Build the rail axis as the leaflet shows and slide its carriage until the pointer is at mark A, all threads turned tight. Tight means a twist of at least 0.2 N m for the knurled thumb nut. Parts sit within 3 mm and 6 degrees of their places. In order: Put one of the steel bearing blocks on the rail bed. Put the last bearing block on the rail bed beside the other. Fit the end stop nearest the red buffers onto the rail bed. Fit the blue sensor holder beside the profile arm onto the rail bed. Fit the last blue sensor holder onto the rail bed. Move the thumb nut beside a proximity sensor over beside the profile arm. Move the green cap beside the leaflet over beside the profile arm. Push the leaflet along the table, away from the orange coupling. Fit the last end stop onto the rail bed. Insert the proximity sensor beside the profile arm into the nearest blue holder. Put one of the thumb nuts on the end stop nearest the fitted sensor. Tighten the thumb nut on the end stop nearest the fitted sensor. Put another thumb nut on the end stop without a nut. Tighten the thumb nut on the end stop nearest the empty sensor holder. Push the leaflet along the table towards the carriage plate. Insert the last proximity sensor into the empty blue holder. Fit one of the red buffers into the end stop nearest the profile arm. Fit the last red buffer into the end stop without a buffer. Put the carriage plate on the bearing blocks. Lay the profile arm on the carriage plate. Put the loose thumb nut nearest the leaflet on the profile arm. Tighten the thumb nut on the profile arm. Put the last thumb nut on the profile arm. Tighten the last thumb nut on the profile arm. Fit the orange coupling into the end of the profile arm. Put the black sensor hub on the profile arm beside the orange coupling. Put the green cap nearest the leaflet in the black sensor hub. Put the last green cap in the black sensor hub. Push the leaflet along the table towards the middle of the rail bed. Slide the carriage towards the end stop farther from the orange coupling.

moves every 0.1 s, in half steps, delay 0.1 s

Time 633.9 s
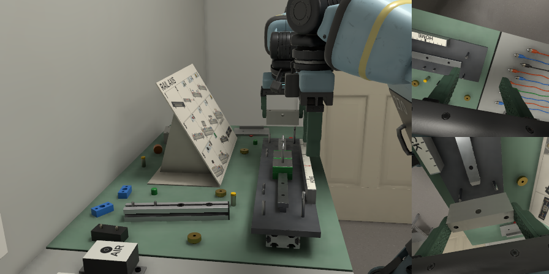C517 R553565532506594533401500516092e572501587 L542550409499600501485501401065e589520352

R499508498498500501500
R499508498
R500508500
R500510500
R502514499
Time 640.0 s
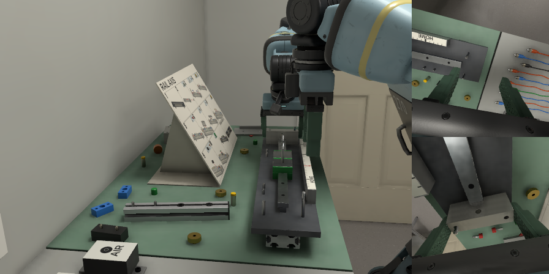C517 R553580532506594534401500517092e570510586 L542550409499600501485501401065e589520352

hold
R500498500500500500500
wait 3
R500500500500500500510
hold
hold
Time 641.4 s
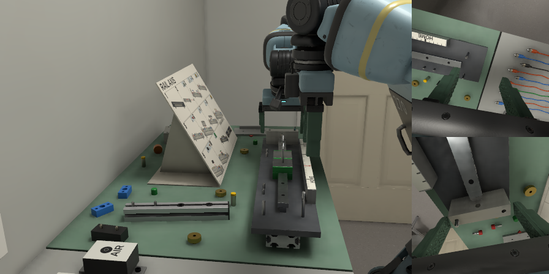C517 R552575532506594533401500517102e571507587 L542550409499600501485501401065e589520352

R521450563492500500500
R530464587486500502500
R534470602484500503500e593498610
R535470606484500503500e606504604
R535468604484500503500e617516599
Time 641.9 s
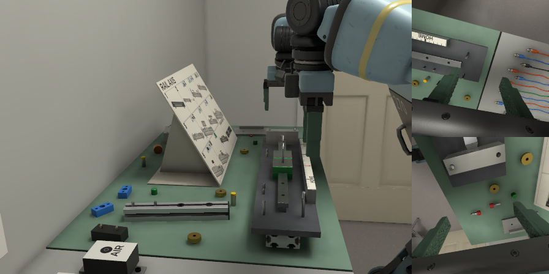C517 R558562550504597524401500516102e587503608 L542550409499600501485501401065e589520352

R535468604484500503500e623520585
R535470604486500502500
R535470604486500502500
R534470602486500502500
R530472595486500502500
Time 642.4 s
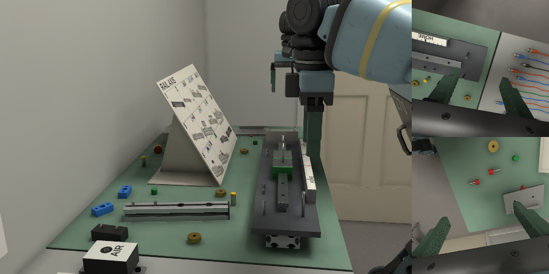C517 R568554579501600509401499516102e620510630 L542550409499600501485501401065e589520352

R523478572490500501500
R516486547494500500500
R507492523
hold
hold
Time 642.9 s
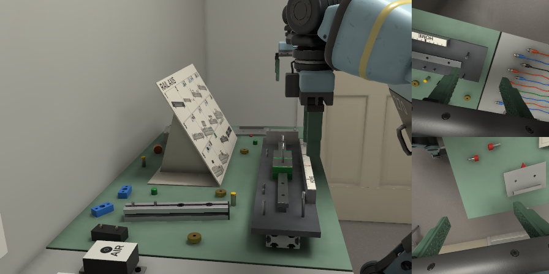C517 R573549596499600500401500516102e637516635 L542550409499600501485501401065e589520352

hold
hold
B501499500
B508494500
B520487500
B532479499
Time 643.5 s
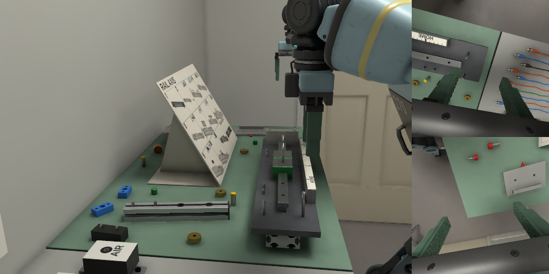C517 R573548597499600500401499516102e636516636 L541550409499600501485501401065e588520353

B540473499
B542472499
B538475500
B528481500
B515489500
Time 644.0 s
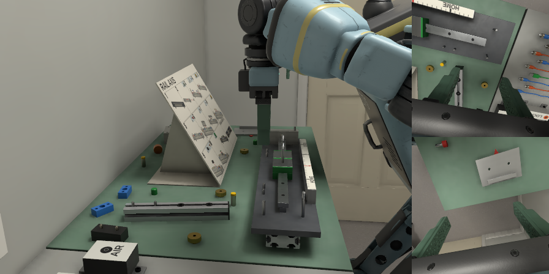C517 R555549614500600500401500516102e619516652 L523550427500600500484500401065e570520370

hold
hold
hold
hold
hold
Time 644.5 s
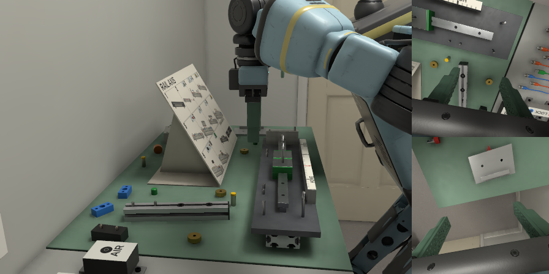C517 R553548616500600500401500516102e616516655 L521550429499600501484501401065e567520373

hold
hold
hold
hold
hold
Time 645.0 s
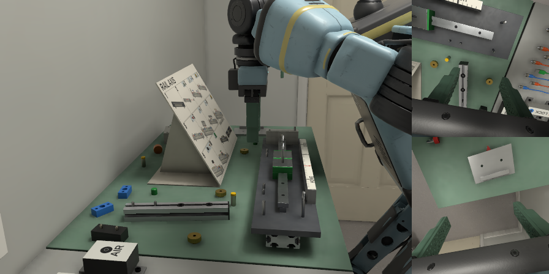C517 R552549617500600500401500516102e616516655 L520550429499600501484501401065e567520373

L490504503501480502495
L480510504499456502500
L466516506499432504500
L457518509500412506500
L451520510497402505500
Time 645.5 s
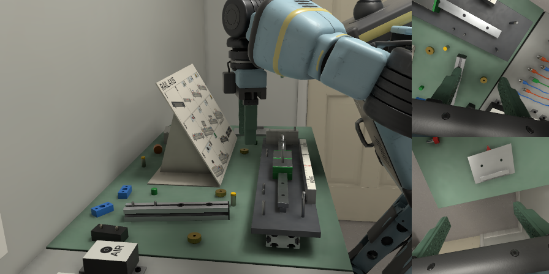C517 R552549617500600500401500516102e616516655 L516552430498600500514500401060e564520374

L451522510495398506500e463498521
L453522510495398506500e463498523
L454520507495398506500e460498528
L455522509495398504500e460500528
L455522509492398502500e454500536
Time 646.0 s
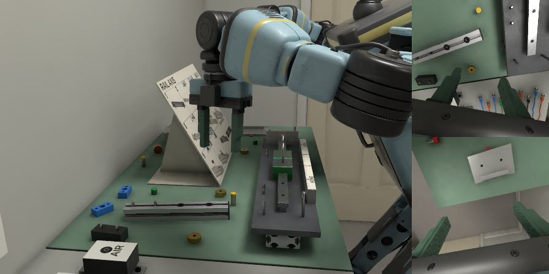C517 R552549617500600500401500516102e616516655 L503557432496600493588500453060e554521380

L455522509492398500500e456502536
L455520511494396500500e459500537
L457522511493396498500
L456520513495398497500
L456524513495400497500
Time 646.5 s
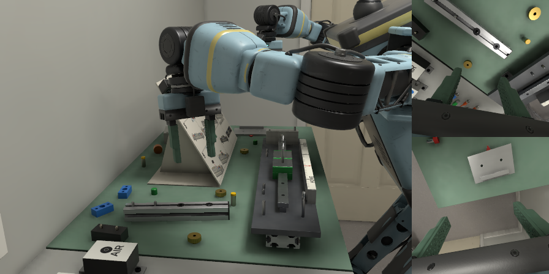C517 R552549617500600500401500516102e616516655 L491563435507599488589499546060e543521390

L456522515494400495500
L456520515496398495500
L456522515498398494500
L455522515498398494500e480504531
L453522518498398494500
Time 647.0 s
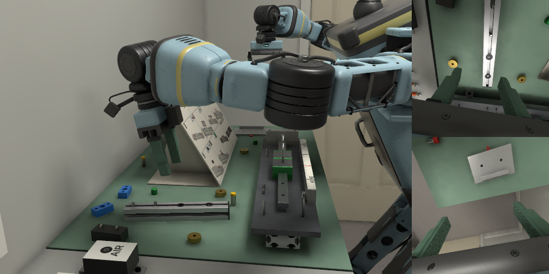C517 R552549617500600500401500516102e616516655 L479569438520598498514499599060e534524400

L453520518500398494500
L451522519503398495500
L449522517503398497500
L449522517503398497500
L448522515505398496500
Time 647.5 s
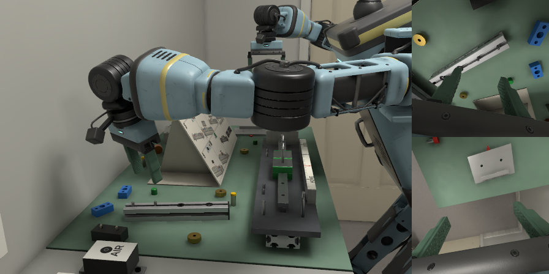C517 R552549617500600500401500516102e616516655 L466575443516597519427499568060e529527407

L446520516506398498500
L446522514506398498500
L445522512506398498500
L445522510504400501500
L448520507503406503500
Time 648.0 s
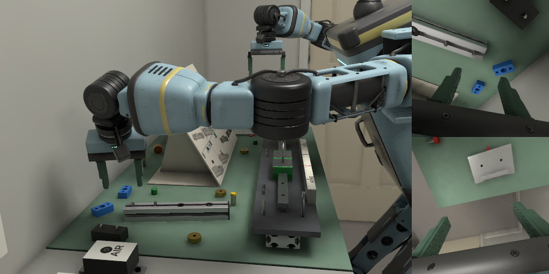C517 R552549617500600500401500516102e616516655 L451581446493595530402499479060e529530408

L460516506503424503500
L472510504502446501500
L486506502502472501500
L496502499
hold
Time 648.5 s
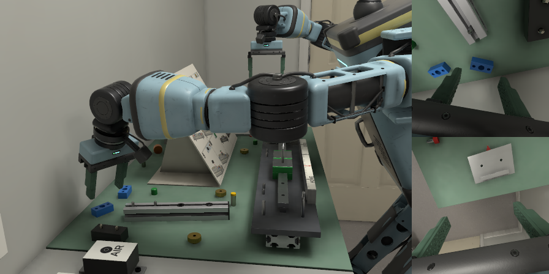C517 R552549617500600500401500516102e616516655 L442585448474594523431499427060e529532409

hold
L493518504
L486534510498502499500
L485544513
L487542512
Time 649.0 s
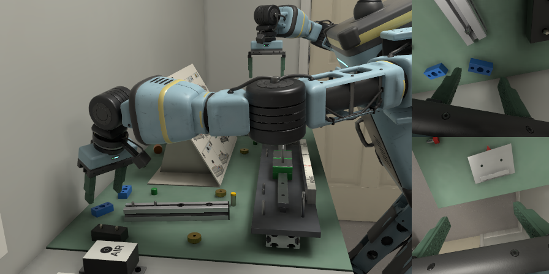C517 R552549617500600500401500516102e616516655 L440588448474594523431499428060e527533412

L490536509
L493526506
L497514503
hold
hold
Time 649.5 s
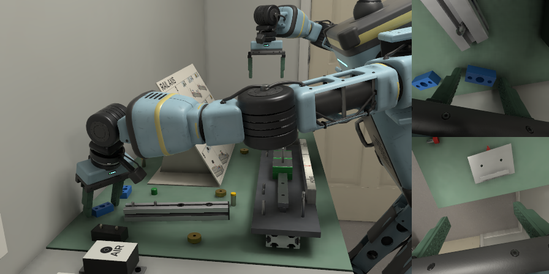C517 R552549617500600500401500516102e616516655 L438596450474594522431498428060e526537417

L500500500500500500460
L500500500500500500460
L500500500500500500460
L500500500500500500460
L500500500500500500490
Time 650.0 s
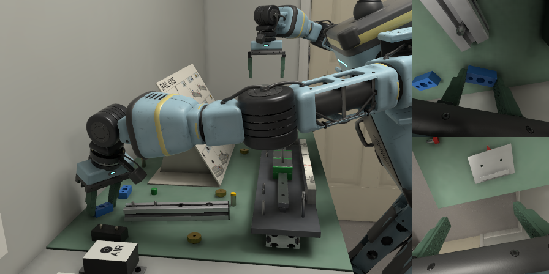C517 R552549617500600500401500516102e616516655 L438597451474594522431498428043e526537417

L500500500500500500490
L500500500500500500490
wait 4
L509476495500502500500
L522452489500510500500e512472463
L548438486500530500500e524468441
L576444490502554499500e532478432
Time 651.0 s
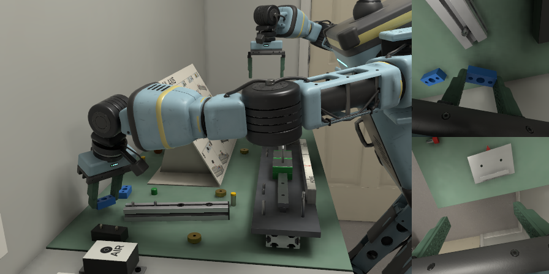C517 R552549617500600500401500516102e616516655 L441590449475594524427498432043e527534413

L597460496502578499500e540486432
L611476503502596499500
L618488505499604498500
L618488503500606500500
L619490500501606498500
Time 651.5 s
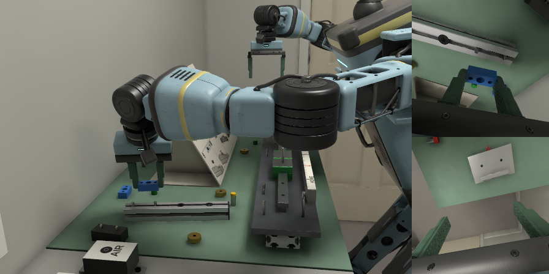C517 R552549617500600500401500516102e616516655 L469582449500594533400498505043e537531397

L618490497501604498500
L618490497499604498500
L617490495499604498500
L615490493499606498500e514492485
L612490492500604500500e514490485
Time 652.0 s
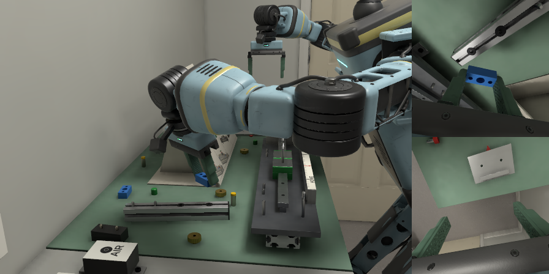C517 R552549617500600500401500516102e616516655 L500579449528594518447499585043e543531389

L606492492500596500500e513494488
L600496492499584498500e513498488
L581500491499556498500
L560506491499526498500
L532506495
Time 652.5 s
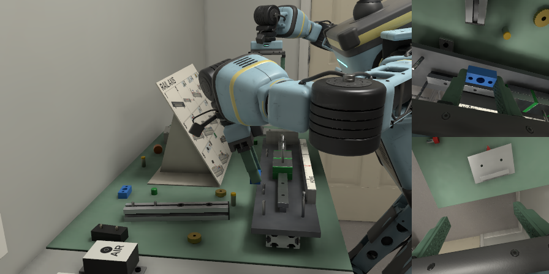C517 R552549617500600500401500516102e616516655 L526578447533594495515500599043e548529385

hold
L501500502
hold
hold
L501504502
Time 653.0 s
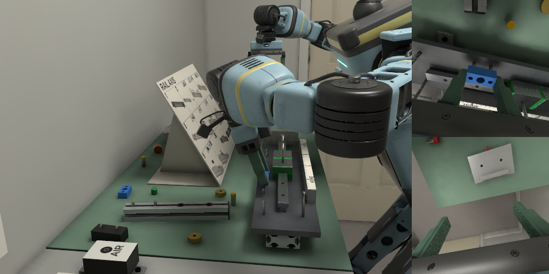C517 R552549617500600500401500516102e616516655 L528579447533594495516500599043e549530384

L501508502
L501510502
L500510500
L500512500
L500512500
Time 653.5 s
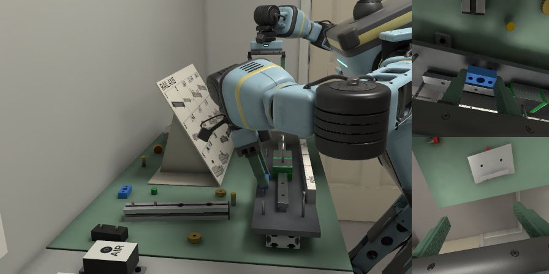C517 R552549617500600500401500516102e616516655 L529581447533594495516500599043e549530384

L500510500
L500512500
L500512500
L500510500
L500506500
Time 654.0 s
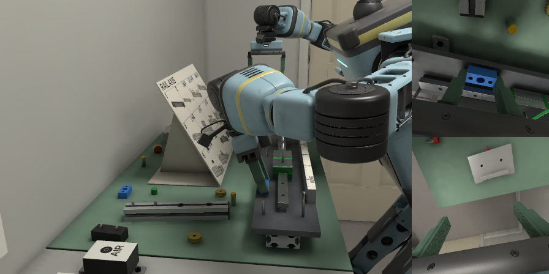C517 R552549617500600500401500516102e616516655 L529584447533594495516500599043e550531384

hold
hold
L500502500500500500511
hold
hold
hold
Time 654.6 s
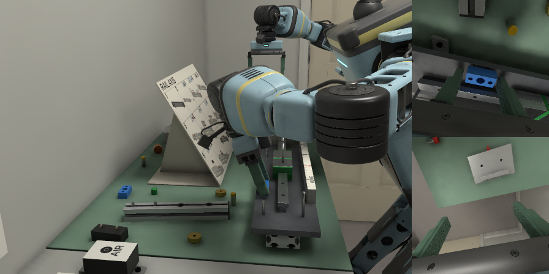C517 R552549617500600500401500516102e616516655 L529585447533594495516500599054e550532384

L496498501
L476494505
L451490510501500502506
L419490522502500508500
L394492531503498516500
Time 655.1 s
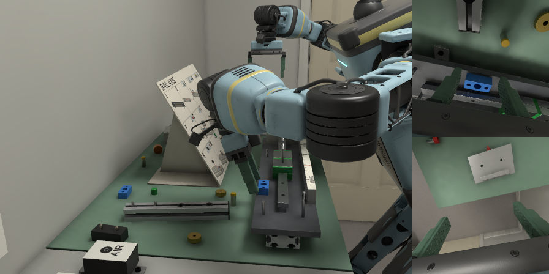C517 R552549617500600500401500516102e616516655 L521583449532595495516500599060e547532386

L382498539504496526500e454490549
L376504545506496534500
L374506547507496538500
L374508547506496540500
L372508548506494540500
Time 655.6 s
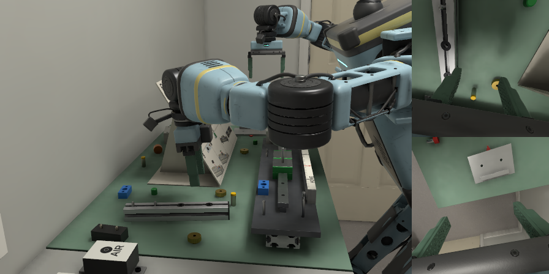C517 R552549617500600500401500516102e616516655 L489583459506600499513500599060e535531399

L372506548506494540500
L376506547504494541500
L383504543503496539500
L408504533503496530500
L438502522502498522500e486500531
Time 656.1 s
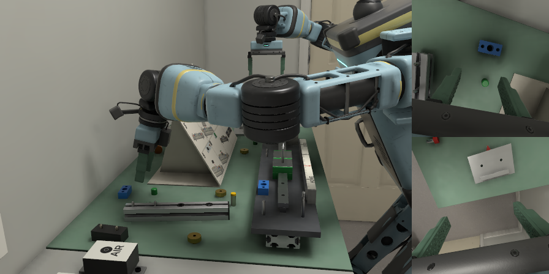C517 R552549617500600500401500516102e616516655 L456585471472596502509501600060e526533414

L468502512e494496514
hold
hold
hold
L490516503
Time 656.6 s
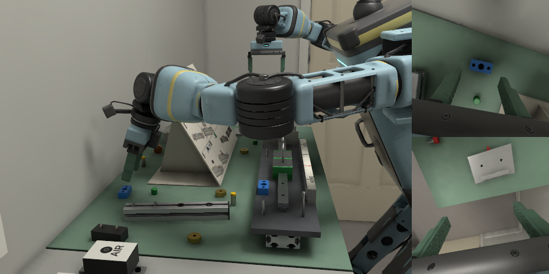C517 R552549617500600500401500516102e616516655 L450585473466594502508501600060e525533418

L483534505501500502500
L482544503
L484540501
L488534501
L492526500
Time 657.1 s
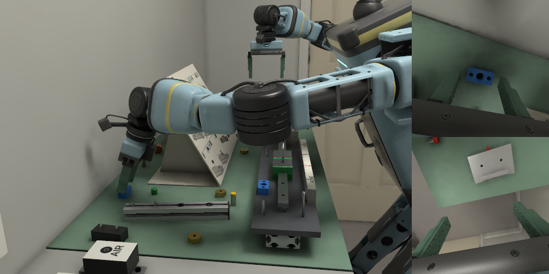C517 R552549617500600500401500516102e616516655 L446594473465594502509501600060e524537422

L494514502
hold
hold
L502500499500500500460
L500500500500500500460
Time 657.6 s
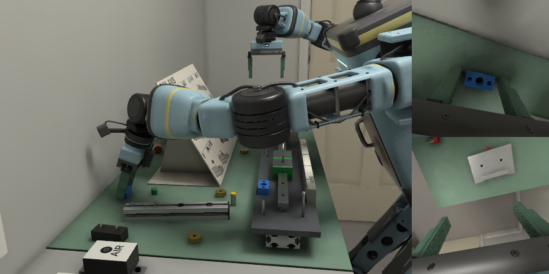C517 R552549617500600500401500516102e616516655 L446596474465594502509501600058e524538423

L500500500500500500460
L500500500500500500490
L500500500500500500490
L500500500500500500490
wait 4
L515480495
L533458492
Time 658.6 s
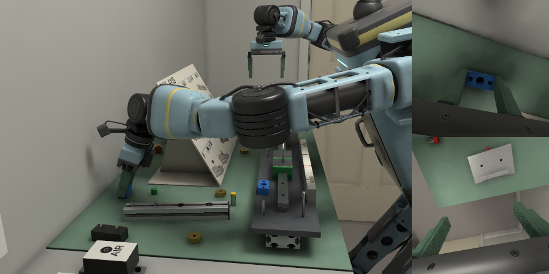C517 R552549617500600500401500516102e616516655 L446596474465594502509501600043e524538423

L555432488
L571416487
L579404485
L581402485
L581402486499504498500e524454455
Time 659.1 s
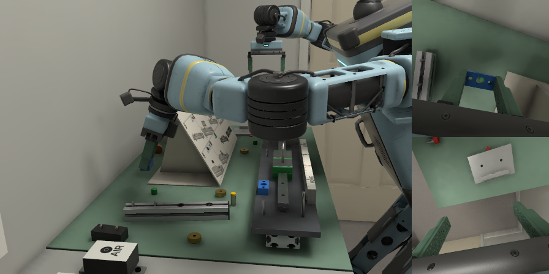C517 R552549617500600500401500516102e616516655 L463575471464593503508500600043e528531410

L583402492499512498500e526450459
L584402502499530498500e523458466
L583404513499548498500e519468473
L577412529499572498500e514472483
L573420541499592498500e508472493
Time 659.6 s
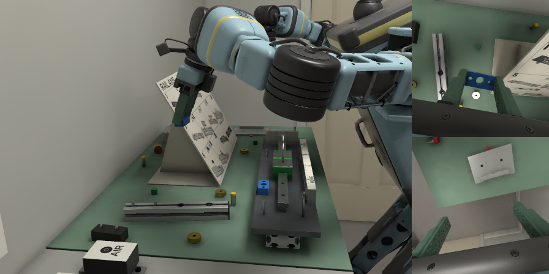C517 R552549617500600500401500516102e616516655 L485549472467593512535500594043e535520399

L566428547500600500500
L565436550500602500500
L563440550499604498500
L564442548501604498500
L563452544502602499500
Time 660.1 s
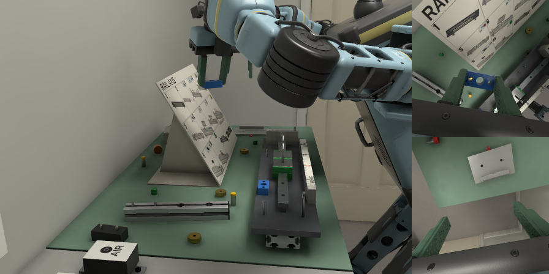C517 R552549617500600500401500516102e616516655 L503531485489594533596501528043e534514401

L564462542502602499500
L564472542500602500500e474484554
L564480540500602500500e480464554
L563486538500602500500e486454552
Re501494498 L563492536500602500500e489452555
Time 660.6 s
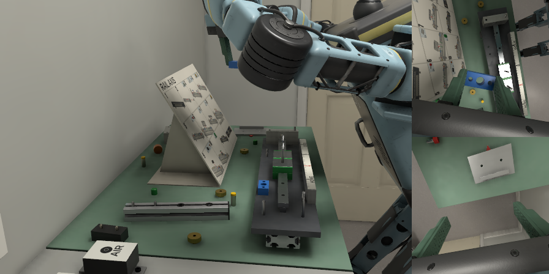C517 R552549617500600500401500516102e616516655 L520523496521594528578501438043e527510414

L561498536500602500500e493450560
L558510533500598500500e495454562
L553536530500588500500e495468556
L543572525500574500500e487506548
L525602515502548499500e481544527
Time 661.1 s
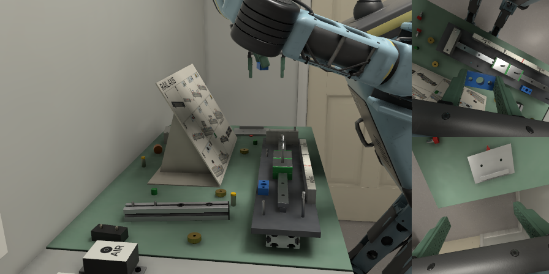C517 R552549617500600500401500516102e616515655 L536528505534594501502501400043e525498430

L510620507502524499500e481562506
L502626501e486564496
L500626500500502500500
L501620502
L501618502
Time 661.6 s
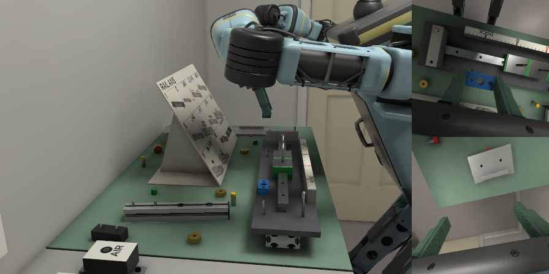C517 R552548617500600500401500516102e616515655 L538561507534594495484501401043e521513433

L500592500
L500564500e499528498
L500532500
hold
hold
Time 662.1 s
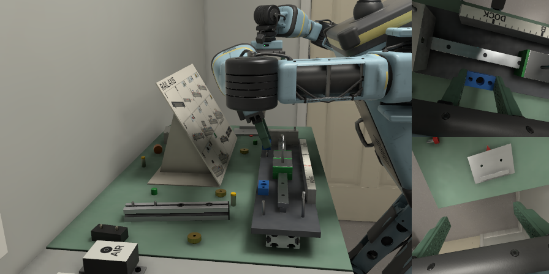C517 R552549617500600500401500516102e616515655 L538579507534594495484501401043e520525432

hold
L500500500
L502504499
L502508499
L500512500
L500512500
L500510500
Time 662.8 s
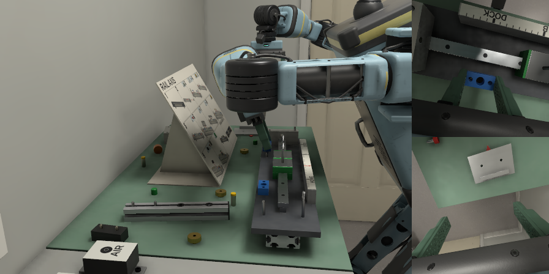C517 R552549617500600500401500516102e616515655 L538580507534594495484501401043e520525432

L500510500
L500510500
L500510500
L500510500
L500508500
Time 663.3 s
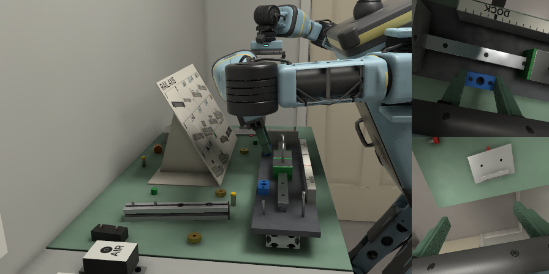C517 R552549617500600500401500516102e616515655 L538583507534594495484501401043e520527432

hold
hold
L500502500500500500511
hold
hold
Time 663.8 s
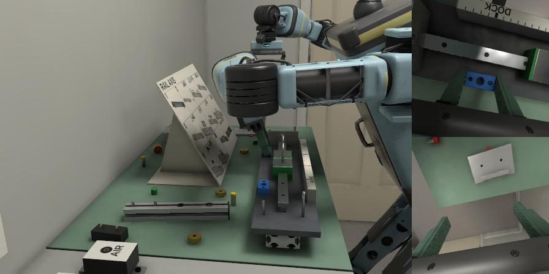C517 R552549617500600500401500516102e616515655 L538584506534594495484501401052e520528432

hold
R497500503502510499460 L500488500
R488500508502526499460 L499464496
R477500515504546499460 L495434483501500502500
R469498522507568496460 L491410463502500506500
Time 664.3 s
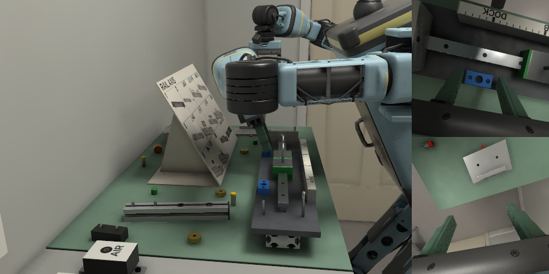C517 R550549618500600501404500529075e615515655 L538579506533594495484501401054e520526432

R462498526509584495460 L485410436501500510500e520446434
R460498526508590493463 L477430407501500512500e534454409
R460498526508592491500 L474452389501500512500e546474393
R459500524506592492500 L471468381502502514500e557486389
R459500524506592492500 L468476378501502516500
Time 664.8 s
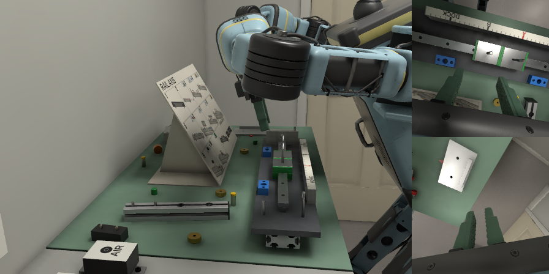C517 R540548625510599504454501589016e605512653 L533560484524597498484501401054e528515412

R460498526503592491500 L468478378501500516500
R459498524502592491500 L470478377502500514500
R457498523500592492500 L468478378502500514500
R456500521497592490500 L468478378501500516500e589508422
R456500521495592491500 L469478382501500516500e591506434
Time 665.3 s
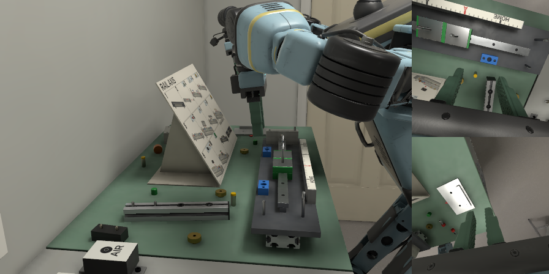C517 R528548631518598492538501592016e594510649 L525554451509600500483501401054e549517385

R456498521494590493500 L474480397501500512500
R454498520494588495500 L480486425501500510500
R459500518495576497500 L489494455
R470500513496554499500 L494496481
R484500509498532499500
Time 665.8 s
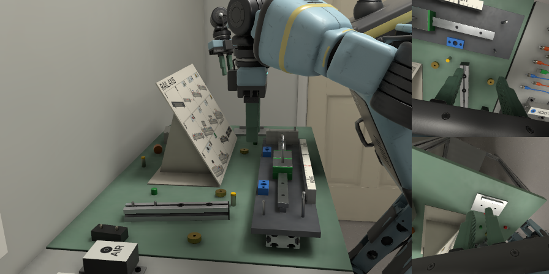C517 R517547636510596474592501539016e587509646 L520550430500600501483501401054e567519373

R493500504500514500500
hold
R500500500500500500500
hold
hold
R517500489504498501500 L494512514500502500488
